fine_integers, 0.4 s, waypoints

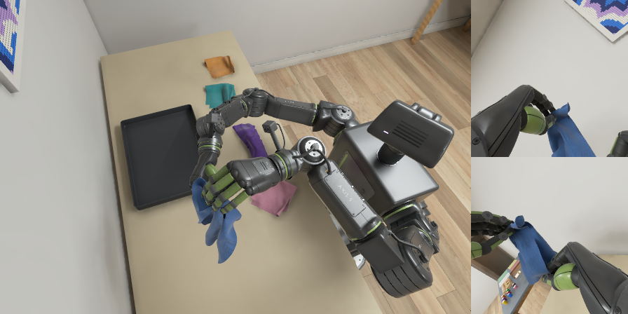R 560 6 1174, -29 94 -20, 95 30 -1, 0, tips 14 38 126, 21 50 125, 4 47 125, -12 47 122, -28 49 109. L 583 37 1298, 83 12 -54, -53 -8 -84, 0, tips 17 -43 123, 22 -58 126, 4 -56 125, -13 -51 122, -28 -53 109. Base. Camera 618 275 1835, -18 -49 -85, -94 33 0
56047,610,117377,-11086,-14949,-8980,0,1411,3774,12552,2076,4954,12524,444,4653,12504,-1230,4708,12174,-2793,4900,10936,58331,3730,129801,-17124,14714,-8114,0,1691,-4315,12267,2169,-5781,12583,384,-5638,12547,-1253,-5065,12195,-2790,-5259,10873,0,0,0

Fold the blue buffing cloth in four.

54168,-1249,118006,-11632,-16890,-7679,0,1662,6046,11702,1971,3886,12064,472,4241,12279,-1229,4766,12171,-2750,4955,10938,57087,4813,127267,-16541,16520,-8561,0,1723,-5665,11735,2046,-4523,12108,457,-5130,12322,-1254,-5105,12196,-2785,-5302,10875,10,2,-2
